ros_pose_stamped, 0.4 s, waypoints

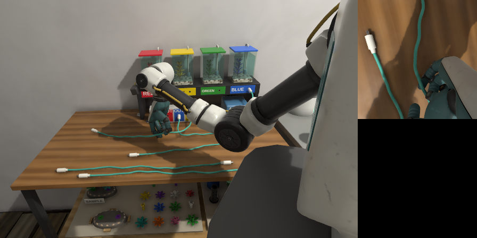R 489 -269 39, -57 23 -78, 77 -18 -62, 13, tips 18 27 106, 17 67 108, 6 42 73, -10 40 66, -22 39 59. Base. Camera 94 254 466, 47 -74 -48, -85 -52 -4
pose: {position: {x: 0.4885, y: -0.2692, z: 0.0387}, orientation: {x: -0.749, y: -0.575, z: 0.166, w: 0.283}}
gripper: {position: 0.0132}
thumb: {thumb_x: 0.0175, thumb_y: 0.0266, thumb_z: 0.1061}
index: {index_x: 0.0173, index_y: 0.0674, index_z: 0.1076}
middle: {middle_x: 0.0056, middle_y: 0.0424, middle_z: 0.0728}
ring: {ring_x: -0.0099, ring_y: 0.0402, ring_z: 0.0658}
little: {little_x: -0.0216, little_y: 0.0393, little_z: 0.0594}
base: {forward: 0.0000, left: 0.0000, turn_left: 0.000}

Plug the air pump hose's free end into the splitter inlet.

pose: {position: {x: 0.4890, y: -0.2668, z: 0.0393}, orientation: {x: -0.749, y: -0.575, z: 0.166, w: 0.283}}
gripper: {position: 0.0135}
index: {index_x: 0.0173, index_y: 0.0673, index_z: 0.1076}
middle: {middle_x: 0.0058, middle_y: 0.0432, middle_z: 0.0745}
ring: {ring_x: -0.0099, ring_y: 0.0400, ring_z: 0.0657}
little: {little_x: -0.0214, little_y: 0.0393, little_z: 0.0595}
base: {forward: -0.0001, left: -0.0004, turn_left: 0.000}
